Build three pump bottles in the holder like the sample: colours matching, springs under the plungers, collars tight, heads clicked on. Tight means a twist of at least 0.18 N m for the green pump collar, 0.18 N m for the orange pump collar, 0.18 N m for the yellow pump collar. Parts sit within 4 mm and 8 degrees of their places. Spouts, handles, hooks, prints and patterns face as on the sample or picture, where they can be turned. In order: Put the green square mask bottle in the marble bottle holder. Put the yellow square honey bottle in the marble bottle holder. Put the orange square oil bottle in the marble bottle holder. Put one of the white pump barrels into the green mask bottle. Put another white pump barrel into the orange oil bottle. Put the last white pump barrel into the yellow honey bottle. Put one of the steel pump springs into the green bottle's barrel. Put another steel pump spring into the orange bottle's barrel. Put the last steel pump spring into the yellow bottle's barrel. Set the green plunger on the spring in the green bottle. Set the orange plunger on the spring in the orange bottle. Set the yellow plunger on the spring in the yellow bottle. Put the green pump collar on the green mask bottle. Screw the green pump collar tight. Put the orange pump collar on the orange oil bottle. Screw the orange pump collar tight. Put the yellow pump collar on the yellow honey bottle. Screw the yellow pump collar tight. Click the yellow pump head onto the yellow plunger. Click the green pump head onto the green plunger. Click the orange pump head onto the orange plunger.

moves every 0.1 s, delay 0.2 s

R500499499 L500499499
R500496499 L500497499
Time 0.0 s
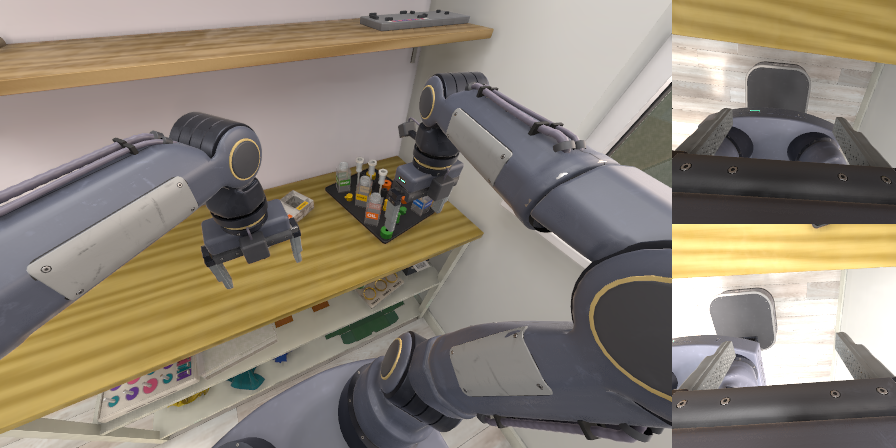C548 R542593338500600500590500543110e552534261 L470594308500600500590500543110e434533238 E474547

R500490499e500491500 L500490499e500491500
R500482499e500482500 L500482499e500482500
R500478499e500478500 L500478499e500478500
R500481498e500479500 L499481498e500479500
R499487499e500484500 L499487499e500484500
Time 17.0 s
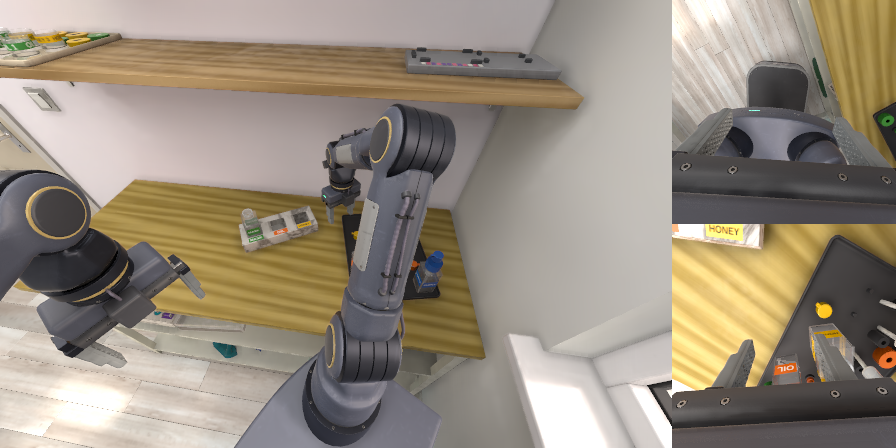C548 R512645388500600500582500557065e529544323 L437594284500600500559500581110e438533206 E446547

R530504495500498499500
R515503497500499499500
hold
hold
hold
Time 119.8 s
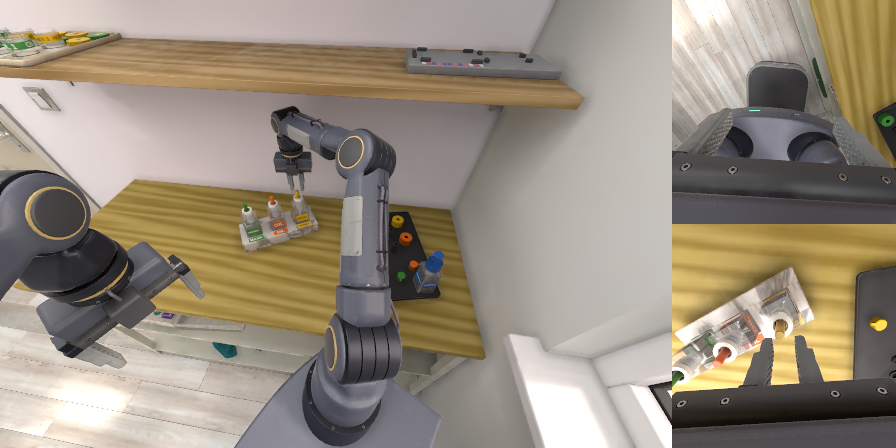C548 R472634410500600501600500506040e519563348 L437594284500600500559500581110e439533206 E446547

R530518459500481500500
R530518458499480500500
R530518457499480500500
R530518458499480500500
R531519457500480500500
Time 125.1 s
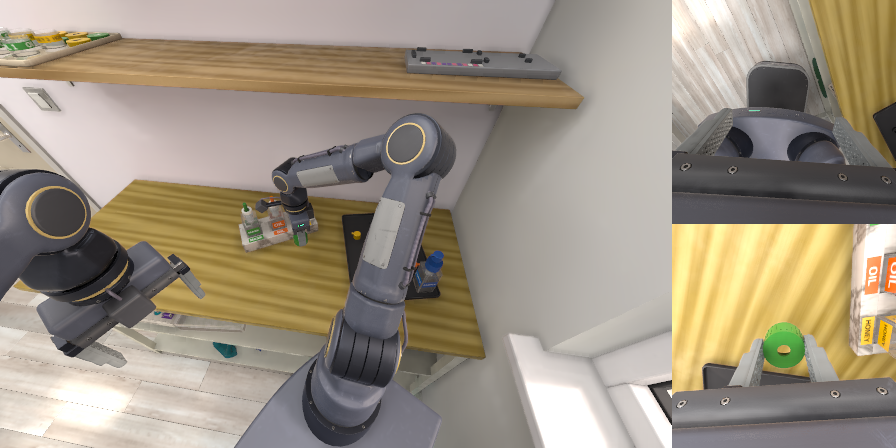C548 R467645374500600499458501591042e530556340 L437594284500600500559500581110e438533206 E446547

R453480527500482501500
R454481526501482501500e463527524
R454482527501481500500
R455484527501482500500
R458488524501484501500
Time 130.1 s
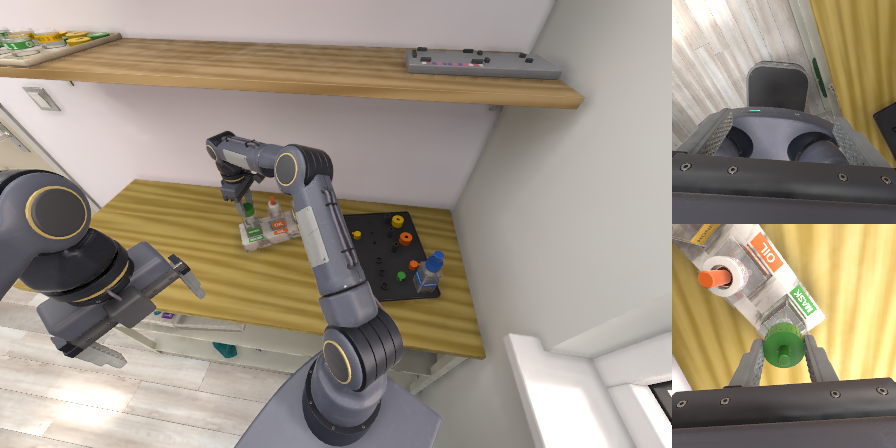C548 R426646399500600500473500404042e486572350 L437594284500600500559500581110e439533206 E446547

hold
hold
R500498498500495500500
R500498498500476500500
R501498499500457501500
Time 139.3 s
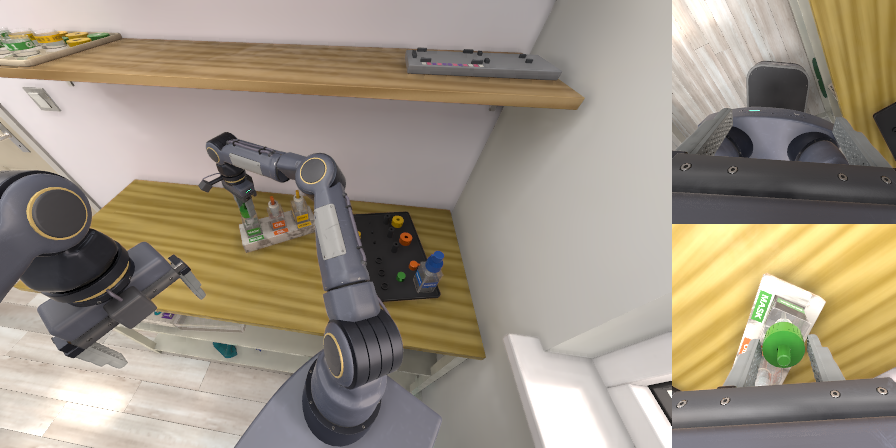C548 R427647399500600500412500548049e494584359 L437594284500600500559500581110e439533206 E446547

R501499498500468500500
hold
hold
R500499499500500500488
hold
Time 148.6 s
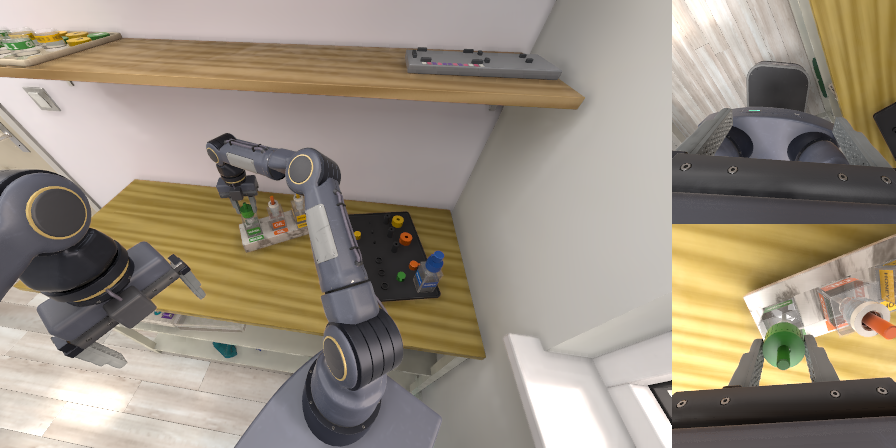C548 R426648399500600499598500480042e490578355 L437594284500600500559500581110e439533206 E446547

R501499498501556499500
R501499499500555499500e496498497
R501499499500556500500
R500499498500556500500
R500499498501554499500
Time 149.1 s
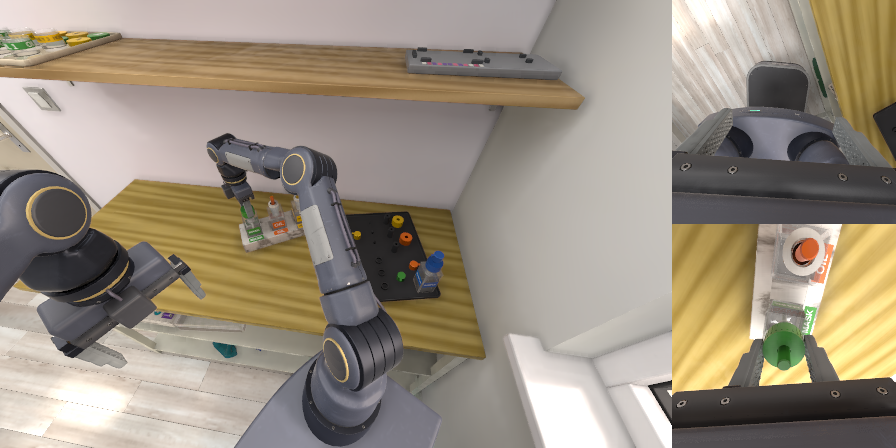C548 R427648399500600499532499405042e488575352 L437594284500600500559500581110e439533206 E446547

R500499498500551499500
R500499499500532500500
R501499499500512500500e501502501
hold
hold
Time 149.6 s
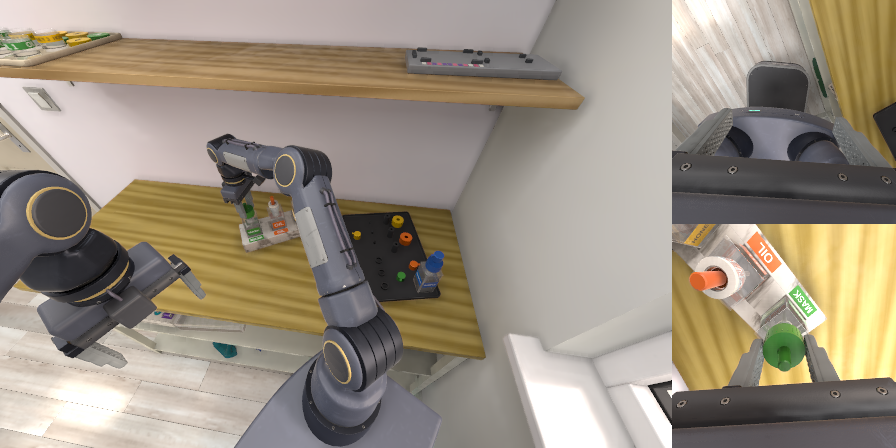C548 R427648399500600499475499403042e486573350 L437594284500600500559500581110e439533206 E446547

R501499499500501500513
hold
hold
R500499499
hold
hold
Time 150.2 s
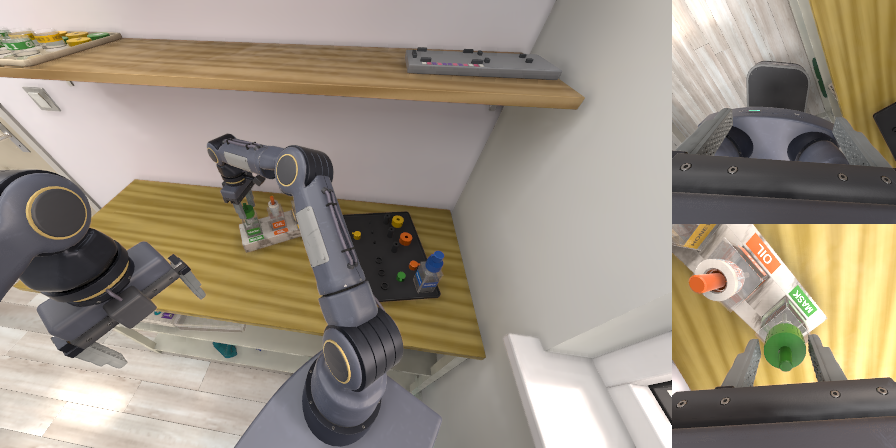C548 R427648399500600499475499403055e486573351 L437594284500600500559500581110e439533206 E446547

hold
R501489498
R501478499
R505468499500499500500
R510464498500497500500
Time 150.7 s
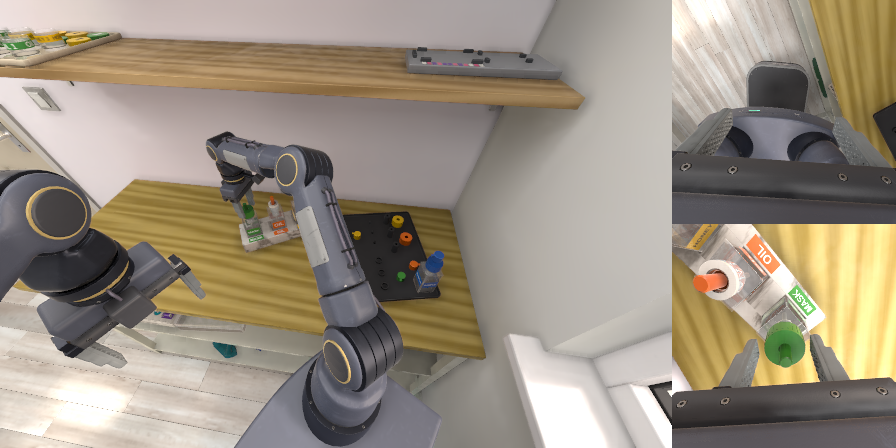C548 R427644399500600499474499403055e486572350 L437594284500600500559500581110e439533206 E446547

R518469498501490500500
R526479498500483500500
R535492498500477500500
R542501498500474500500
R549508497500470500500e540487497
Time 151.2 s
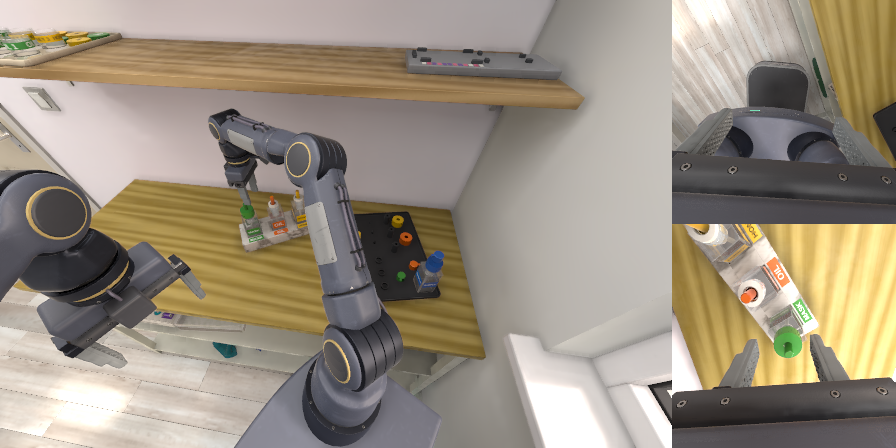C548 R438631399500600500498500400055e496563347 L437594284500600500559500581110e439533206 E446547

R553513497500467500500e541490496
R555515497500465500500e539490493
R555514497500464500500e536491491
R556514497500464500500
R556515496500465500500
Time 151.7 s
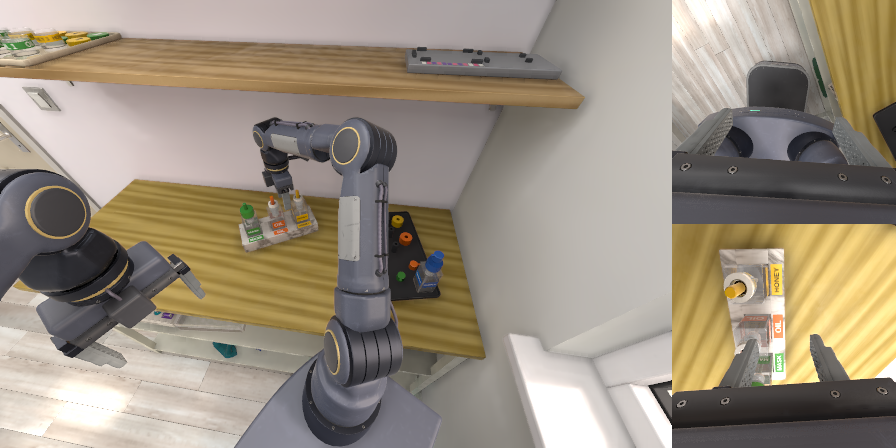C548 R466638398500600500556500417055e517557343 L437594284500600500559500581110e438533206 E446547

R556515496500465500500
R555514497500465499500
R556514498500464499500
R556515497500464500500
R557515497500464500500e524501492
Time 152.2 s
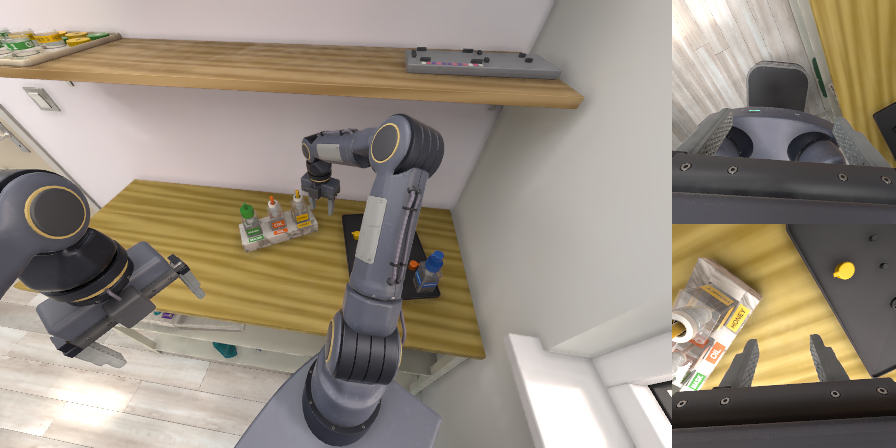C548 R499647397500600500597500475055e532553336 L437594284500600500559500581110e438533206 E446547

R556515497500464500500e524503493
R555515497500465500500e521504494
R556515497500464500500e521506495
R556515497500464499500e522508496
R554515497500464499500e523510497
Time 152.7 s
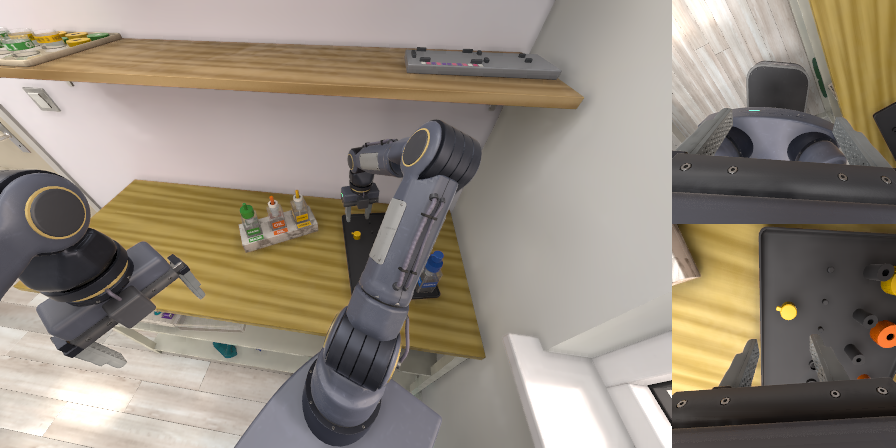C548 R529656396499600500592501540055e544554332 L437594284500600500559500581110e438533206 E446547

R556516497500464500500e525513497
R554516497500465500500e526515497
R551516497500467500500e526517497
R546515497501470500500e524518497
R535513498501479499500e518515498
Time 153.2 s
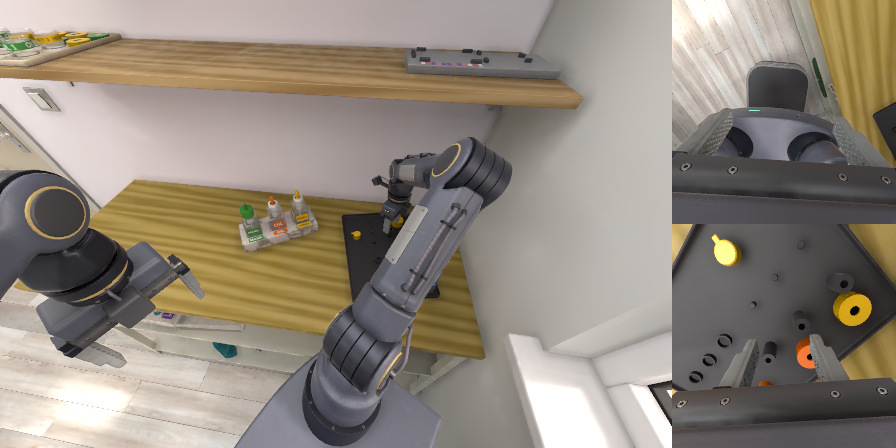C548 R558665395499600499549501587055e557562330 L437594284500600500559500581110e438533206 E446547

R523509498500489499500
R511505499
R503501499500499500500
hold
hold
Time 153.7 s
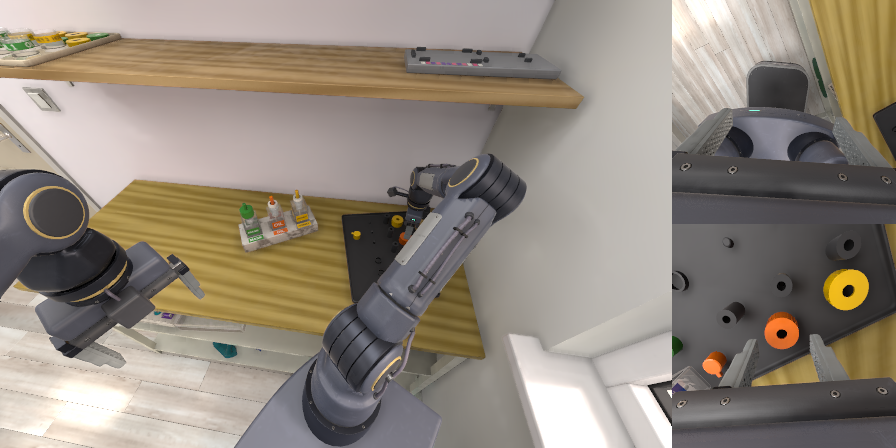C548 R567669394500600499535501594055e563567329 L436594284500600500559500581110e438533206 E446547

hold
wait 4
R498504498501495500500
R498510497501491500500
R499515497500492500500
R499518498
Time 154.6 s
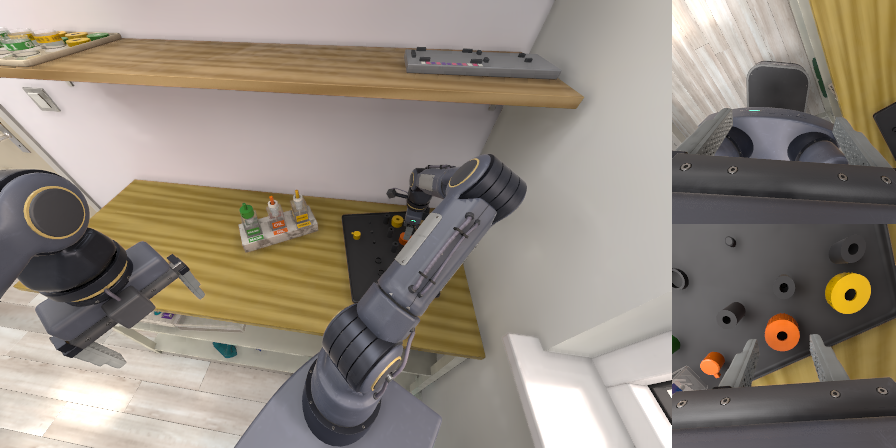C548 R566671394500600500529500596055e564567329 L437594284500600500559500581110e438533206 E446547

R500517499
R500512499
R500505499
hold
R500499499500499500500
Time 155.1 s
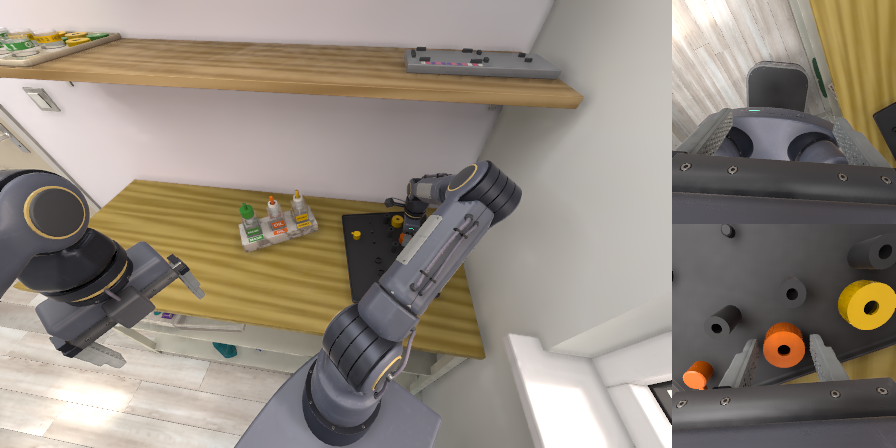C548 R566679394500600500526500597055e565572332 L437594284500600500559500581110e438533206 E446547

R500499499500499500483
hold
hold
hold
hold
hold
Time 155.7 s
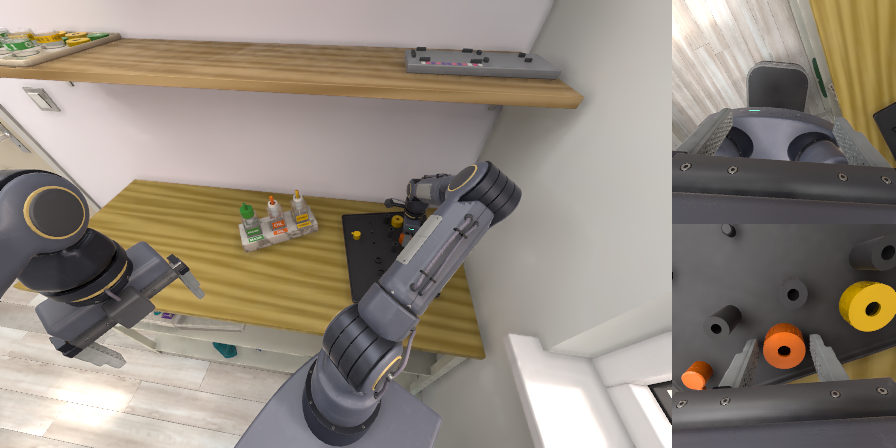C548 R566679394500600500525500597043e565572332 L437594284500600500559500581110e438533206 E446547

hold
R500499499500500500494
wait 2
R500489499
R499480499
R494475499
R487475500
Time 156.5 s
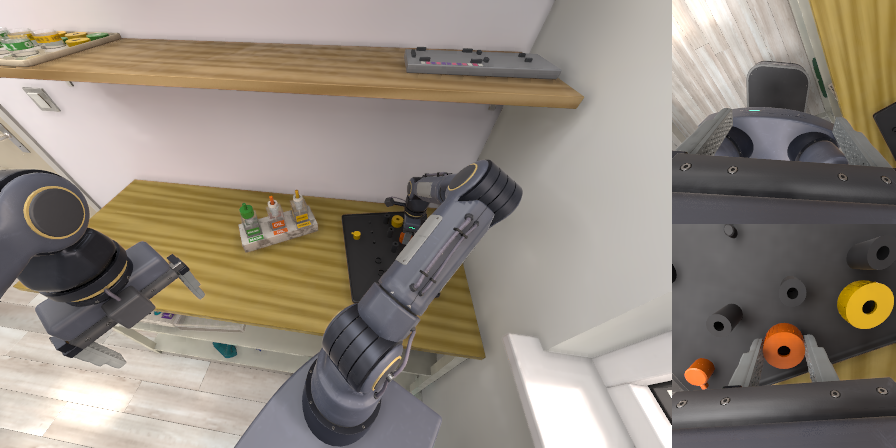C548 R566675394500600500525500597042e564569331 L436594284500600500559500581110e438533206 E446547

R476473502500495500500
R465473503500489500500
R454472504500485500500e486487500
R446473505500483500500e485490502
R442475506500482500500e484492505
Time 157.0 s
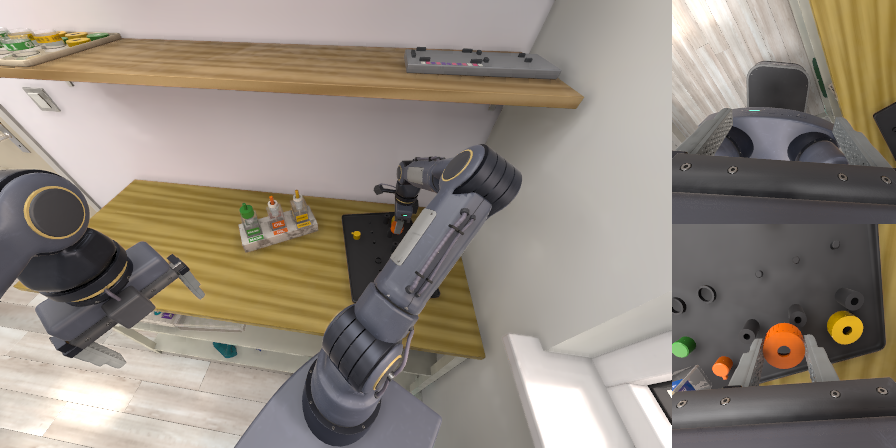C548 R551661395500600500512500599042e557561329 L437594284500600500559500581110e438533206 E446547

R441476505500482500500e484495508
R440477505500482500500
R438478505500482500500
R438479506500482501500
R439480505500482501500
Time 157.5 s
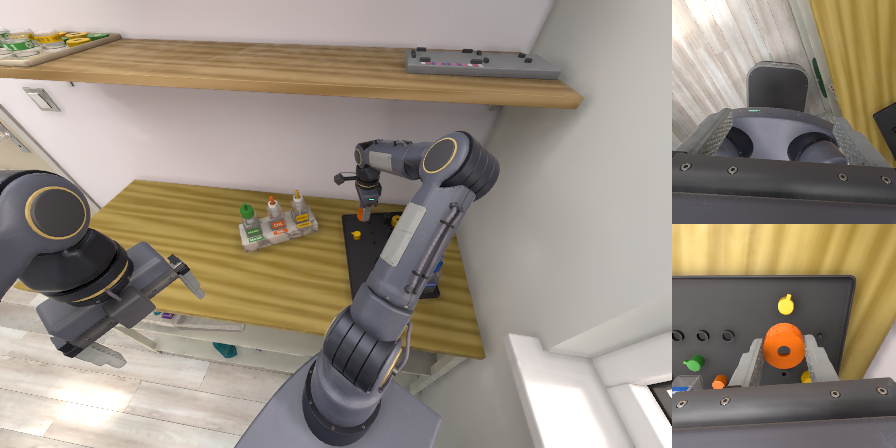C548 R519648399501600500478500598042e548558333 L437594284500600500559500581110e438533206 E446547

R440481505500482500500
R439482506500482500500e478515525
R440482506500482500500e475517525
R438482506500481501500e469517525
R438483505501482500500e463518524
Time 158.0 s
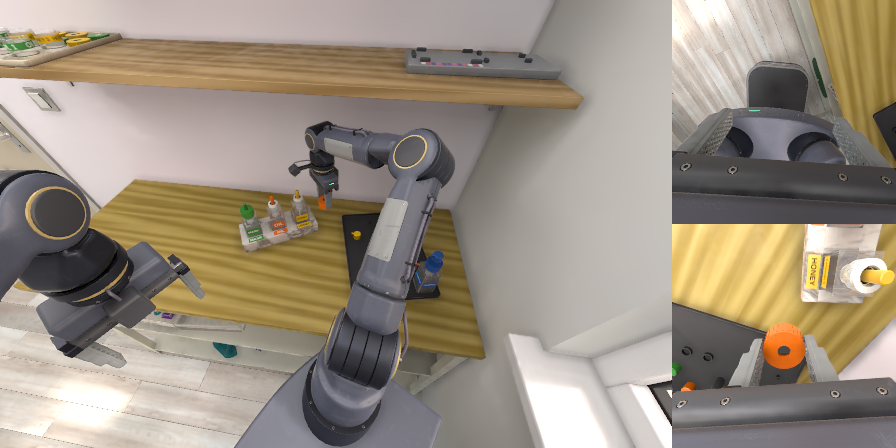C548 R482638403501600499443501582042e536564346 L437594284500600500559500581110e438533206 E446547

R437485505501482500500
R440488505500483500500
R448491505500485501500
R461497503501489501500
R475503501501494500500
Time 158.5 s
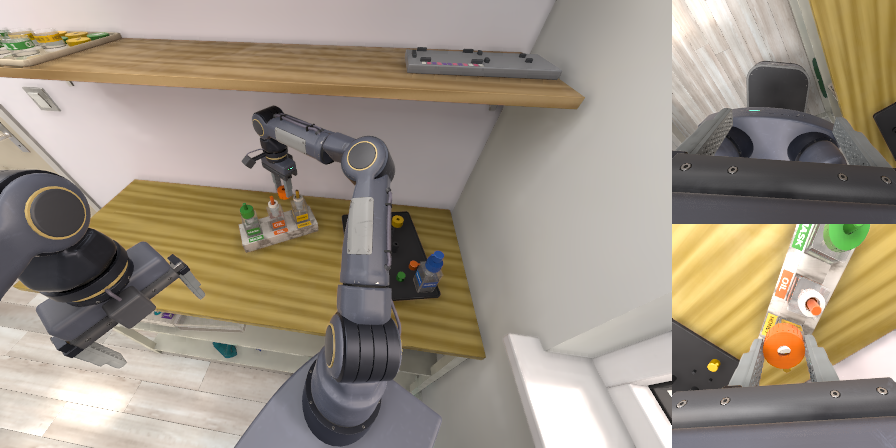C548 R454632406500600499422501563042e514574356 L437594284500600500559500581110e439533206 E446547

R488503500
hold
hold
R501499498
hold
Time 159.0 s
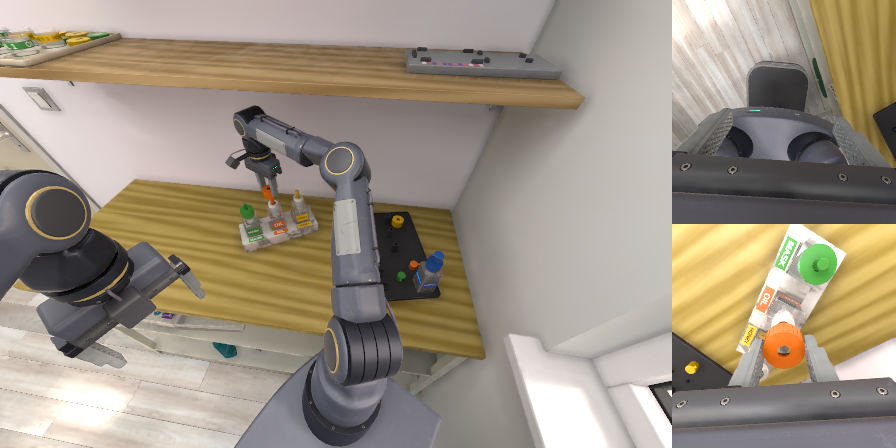C548 R447633407500600500419500559042e507577357 L437594284500600500559500581110e438533206 E446547

R500503498
R500507499
R501509499
R501508498
R500508498
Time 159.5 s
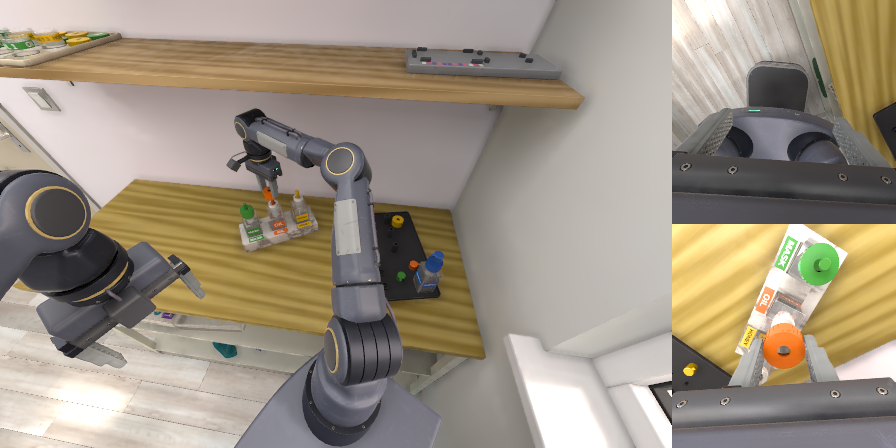C548 R447636407500600500419500559042e508578358 L437594284500600500559500581110e438533206 E446547

R500509498
R500512499
R500514499
R501514499
R501513498
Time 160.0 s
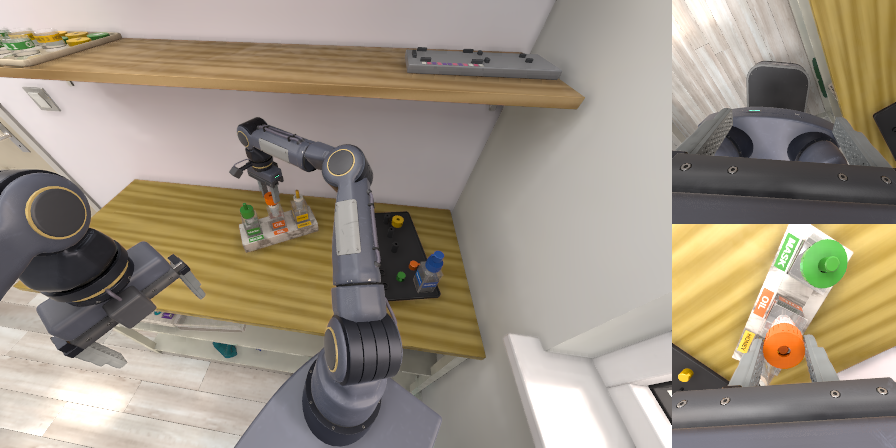C548 R447642407500600500419500559043e508580359 L437594284500600500559500581110e438533206 E446547

R500506498
hold
R500500499
hold
hold
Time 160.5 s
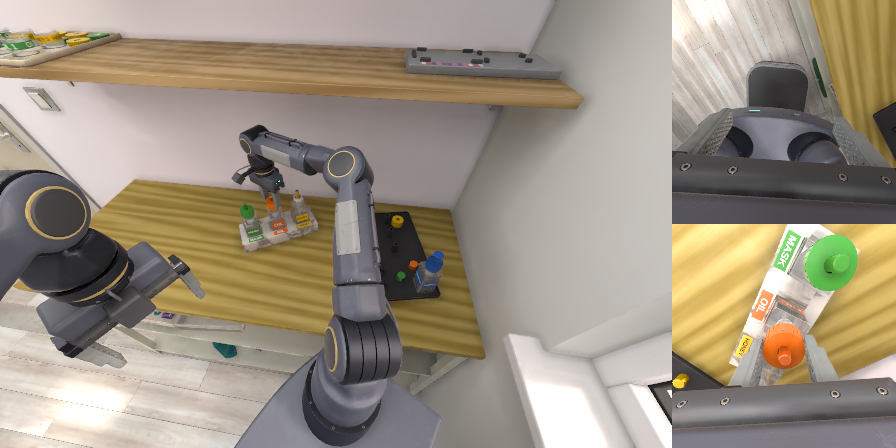C548 R447646407500600500419500559042e509581360 L437594284500600500559500581110e438533206 E446547

R500500498500521500500e500502501
R500500498500543500500
R500500499500553500500
R500500499500555500500
R500500498500557500500e496495497
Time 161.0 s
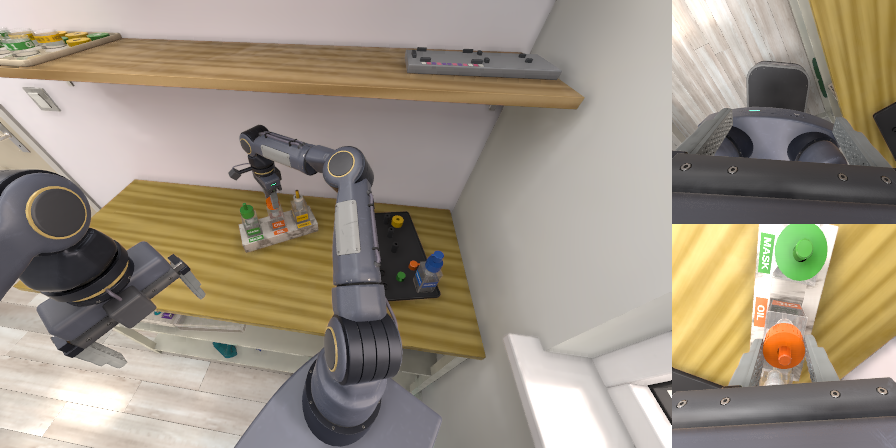C548 R447646407500600500467500594042e508580359 L437594284500600500559500581110e438533206 E446547

R500500498500556500500
R500500498500557500500
R500500498500556500500e495496498
R500500498500557500500
R500500498500556500500
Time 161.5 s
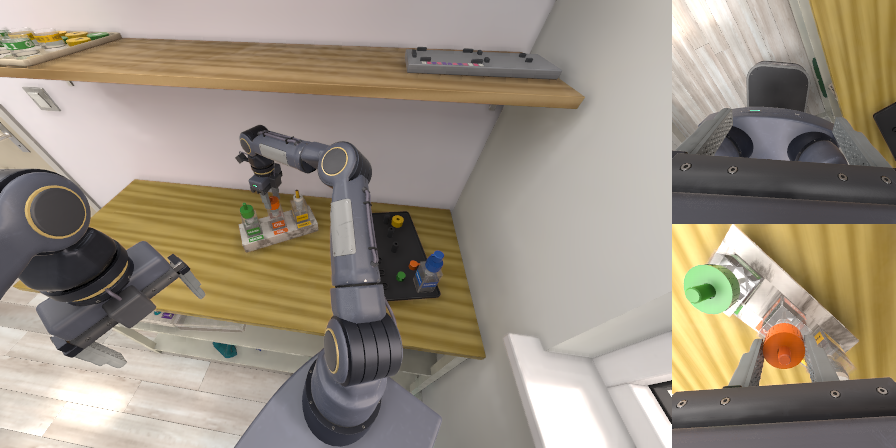C548 R447646407500600500557500582042e506576357 L437594284500600500559500581110e438533206 E446547

R500500498500556500500
R500500498500556500500e494496498
R499500498500557500500
R500500498500556500500
R500500498500555500500
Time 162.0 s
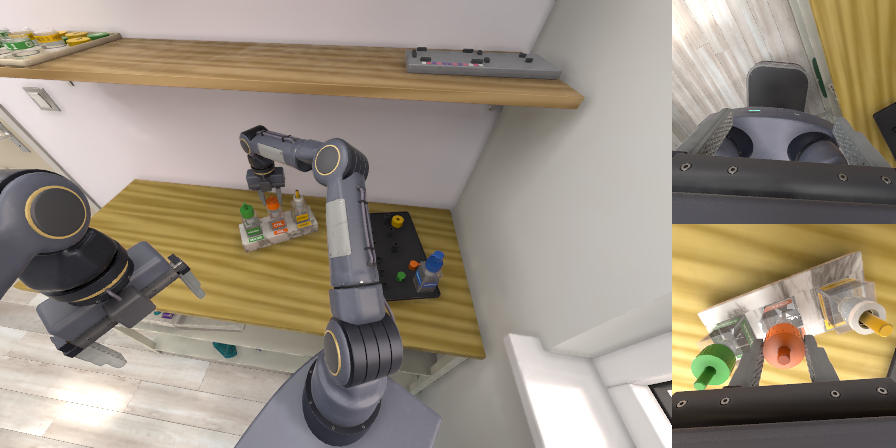C548 R447646407501600500598500482042e504573355 L437594284500600500559500581110e438533206 E446547

R500500498500556500500e495497498
R499500498500555500500
R499500498500557500500
R499500498500556500500
R500500499500555500500e494498497
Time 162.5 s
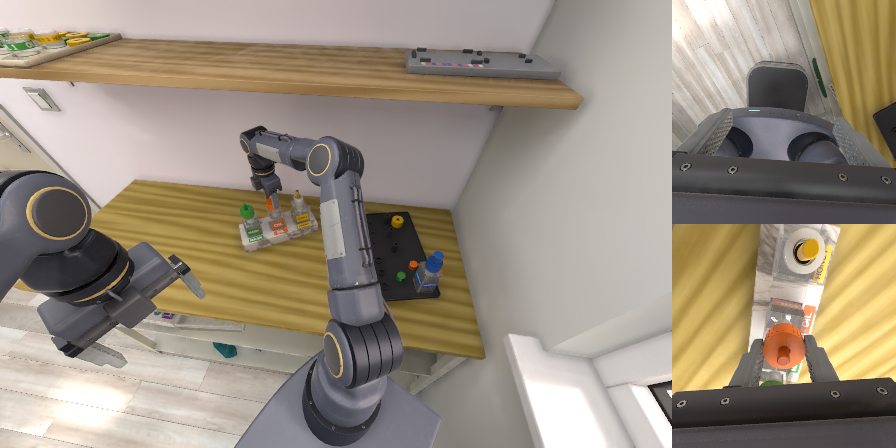C548 R447646407501600500543499410042e500570353 L437594284500600500559500581110e438533206 E446547

R500500499500554500500
R500500498500550500510
R500500498501530500507
hold
hold
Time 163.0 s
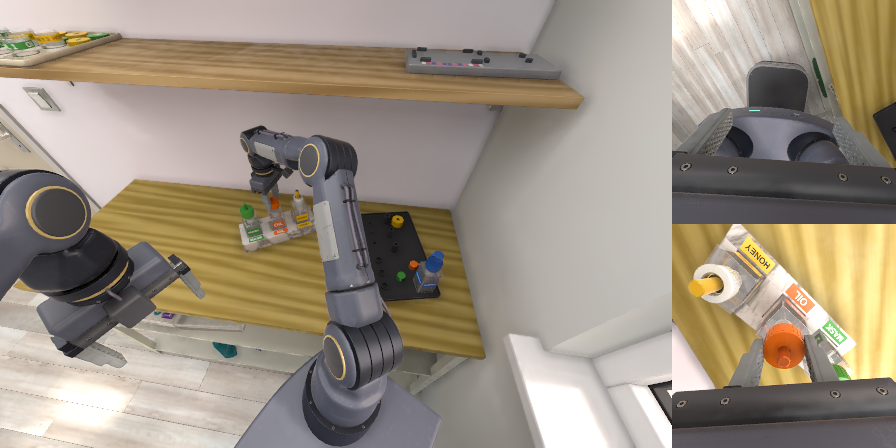C548 R447646407500600500458500409048e498568350 L437594284500600500559500581110e438533206 E446547

R500499499500496500500
R500498499500478500500
R500498499500459500500
R500499498500449500500e508507506
R500499498500445500500
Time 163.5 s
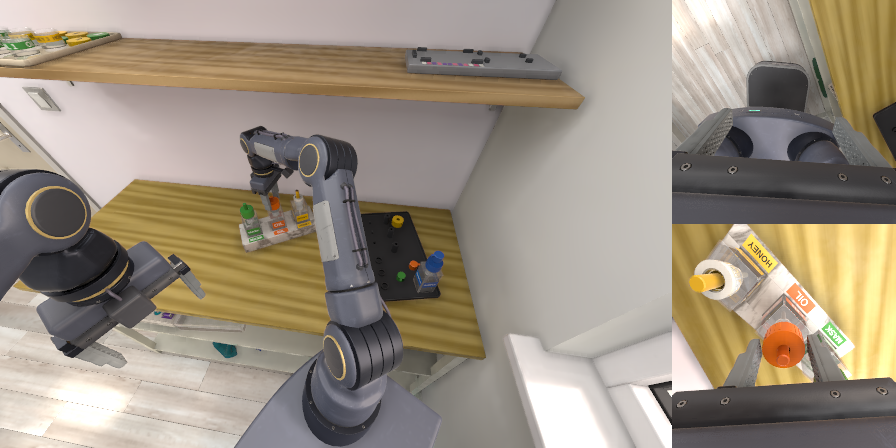C548 R447646407500600500497500400049e498568351 L437594284500600500559500581110e439533206 E446547

R501499499500444500500
R500499499500444500500
R501499498500444500500
R500499498499444500500e506508506
R500498499500445500500
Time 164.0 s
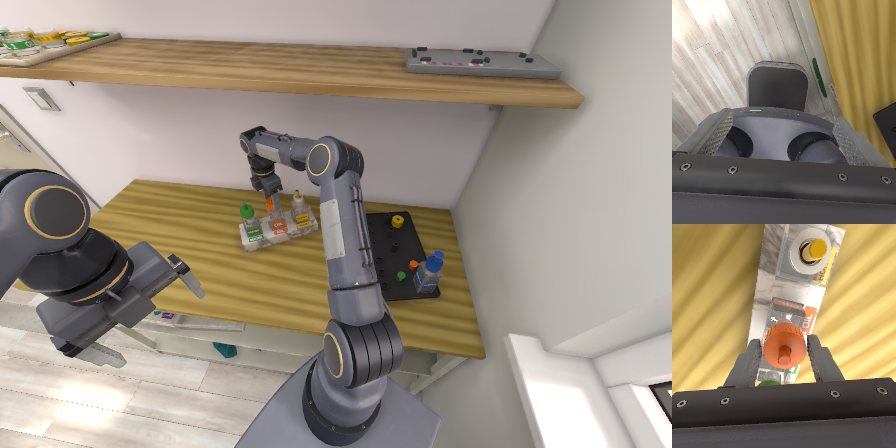C548 R447646407500600500585500447049e502571353 L437594284500600500559500581110e439533206 E446547

R500499499500444500500
R500499498500444500500
R500499499500445500500e505509505
R501499499500445500500
R501499499500444500500
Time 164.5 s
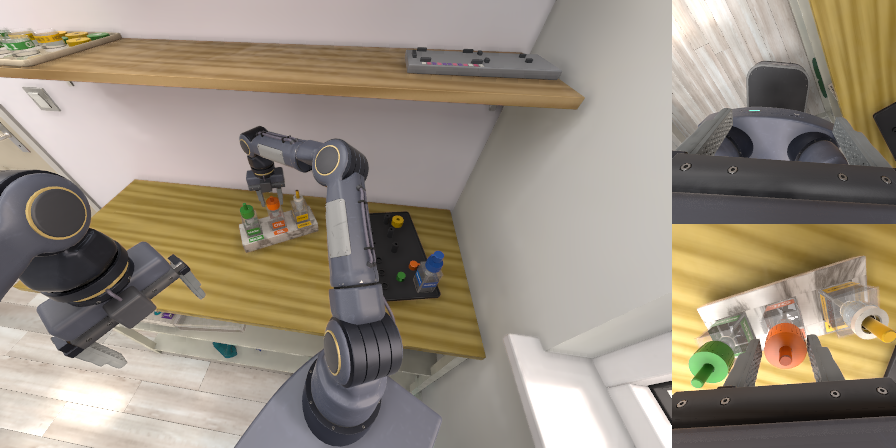C548 R447646407500600500593500537049e505574356 L437594284500600500559500581110e439533206 E446547

R500499498500445500500
R500499498500445500500
R500499498500444500500e504509506
R500499499500443500500
R501499499500444500500
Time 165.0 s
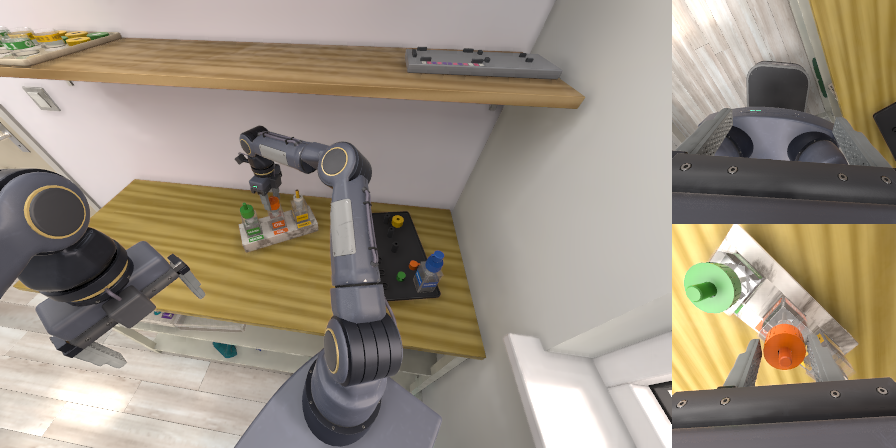C548 R447646407500600500505500600049e507578358 L437594284500600500559500581110e439533206 E446547

R500499499500443500500
R500499498500445500500e503508504
R500499498500445500500
R501499499500446500500
R501499499500450500500
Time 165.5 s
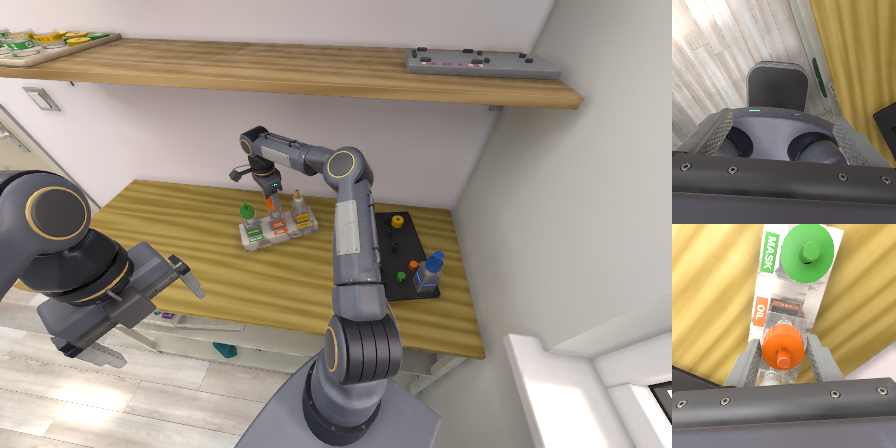C548 R447646407500600500422500563049e509581360 L437594284500600500559500581110e438533206 E446547

R500499498500468500500
hold
hold
R500498499500500500489
Re501504501
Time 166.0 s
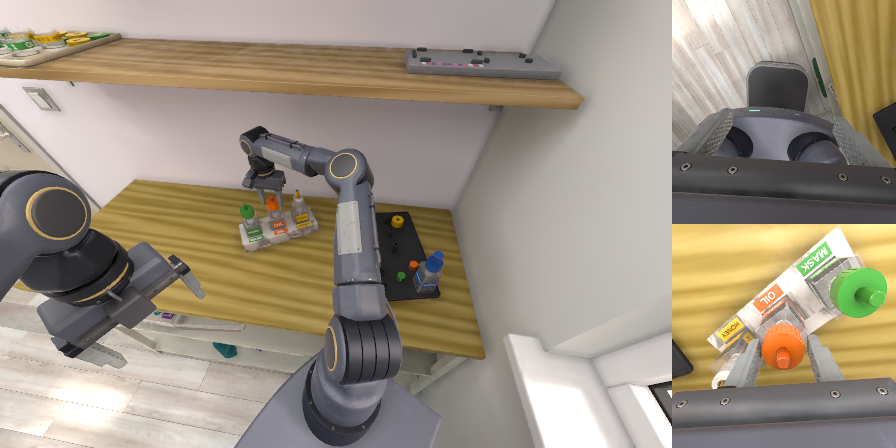C548 R447647407500600500402501520049e509583360 L437594284500600500559500581110e438533206 E446547

hold
hold
hold
hold
R500499499501500500495
hold
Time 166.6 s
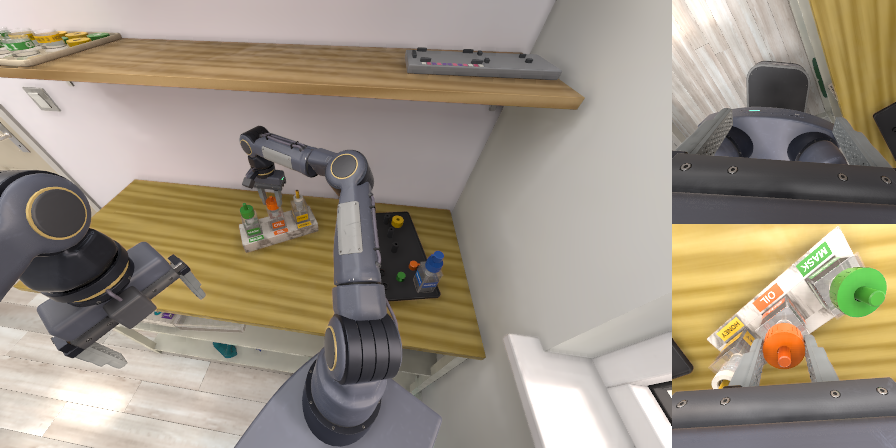C548 R447646407500600500402500520042e510583361 L437594284500600500559500581110e438533206 E446547

hold
R500499499500522500500
R500499499500544500500
R500499498501553500500
R500499498501555500500e498496498
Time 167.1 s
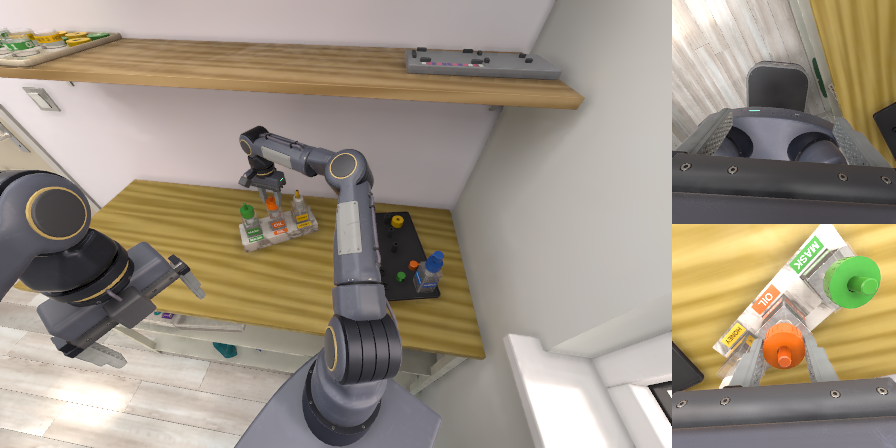C548 R447646407500600500413501550042e509582360 L437594284500600500559500581110e438533206 E446547

R500499498500556500500
R501499499500555500500
R500499498500556500500
R500499498500556500500
R500499498500555500500e496497498
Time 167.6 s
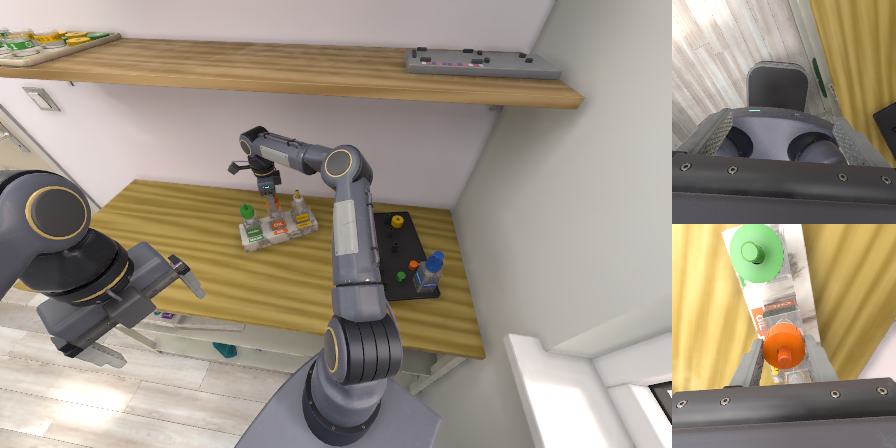C548 R447647407500600500498500600042e507578358 L437594284500600500559500581110e438533206 E446547

R500499498500556500500
R500499498500556500500
R500499498500556500500
R500499498500555500500e496497498
R500499498500555501500
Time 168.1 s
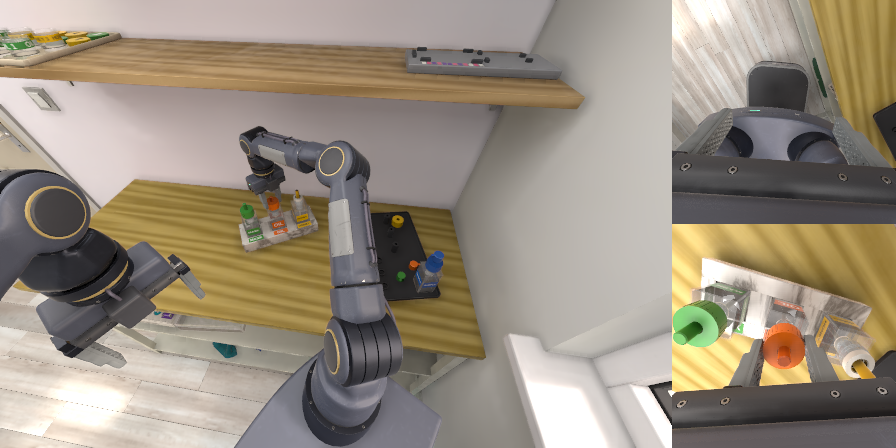C548 R447647407501600500591499542042e505575356 L437594284500600500559500581110e438533206 E446547

R500499498500555501500
R500499498500555500500
R500499499500557500500
R500499499500556500500e495498498
R500499499500556500500
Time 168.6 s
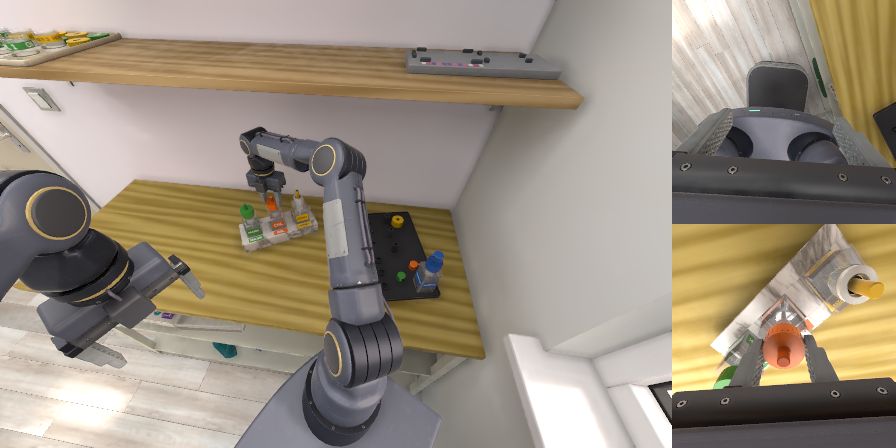C548 R447647407501600500582499443042e502572354 L437594284500600500559500581110e439533206 E446547

R500499499501555500500
R500499498501556500500
R500499498501555500500
R500499498500554500500e496497496
R500499499500551500510
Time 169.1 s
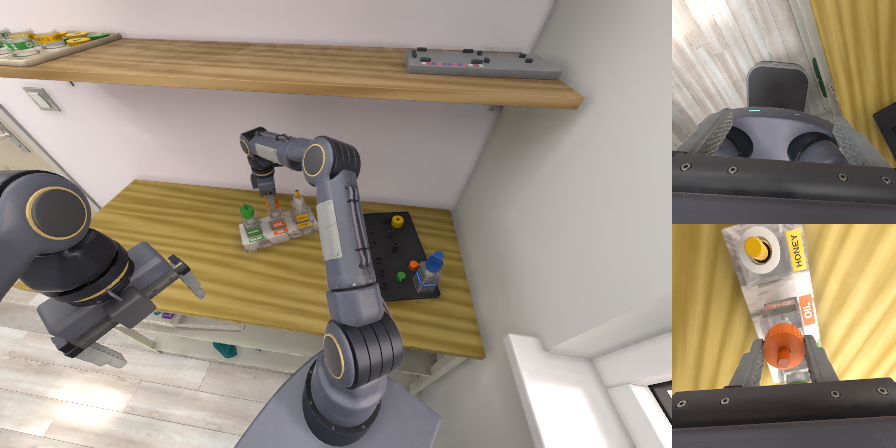C548 R447647407501600500504500400042e499569352 L437594284500600500559500581110e438533206 E446547

R500499499500532500508
hold
hold
R501499498500500501500
R501499498
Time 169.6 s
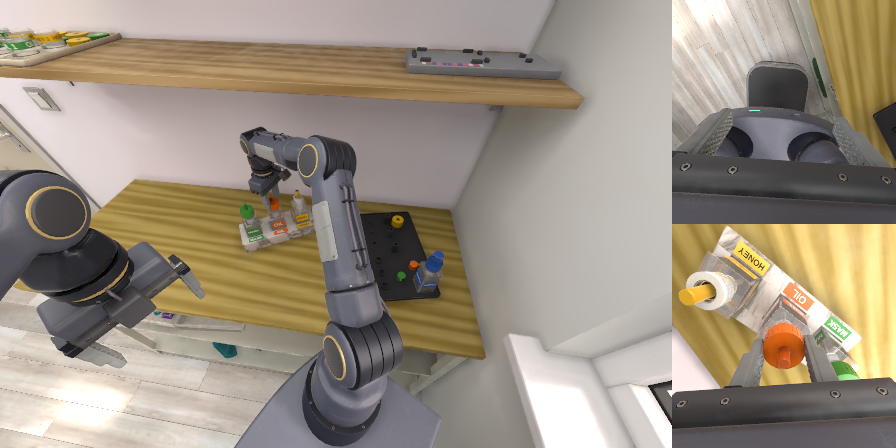C548 R447647407501600500457500410050e497568351 L437594284500600500559500581110e439533206 E446547

R501499499500497500500
R500499499500478500500
R500499498500458500500
R500499498500449500500e507506505
R500499499500445500500
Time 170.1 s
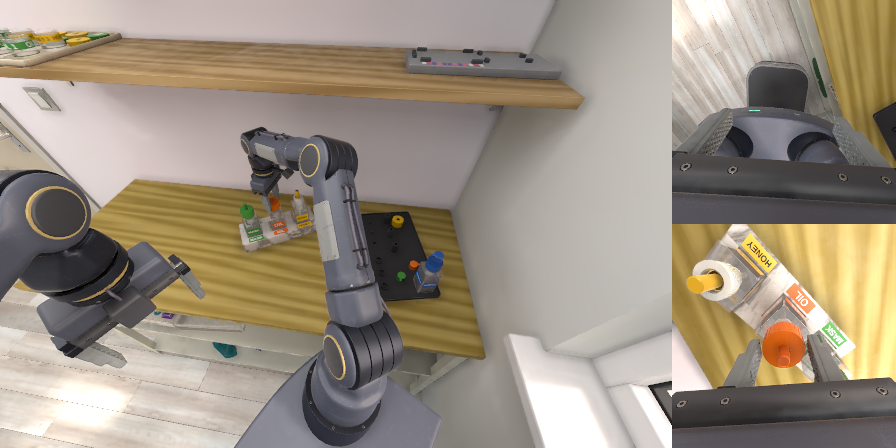C548 R447647407500600499487499401050e499569351 L437594284500600500559500581110e439533206 E446547

R501499499500444500500
R501498499500444500500
R501498498500444500500e506507506
R500499498500444500500
R500500499500444500500
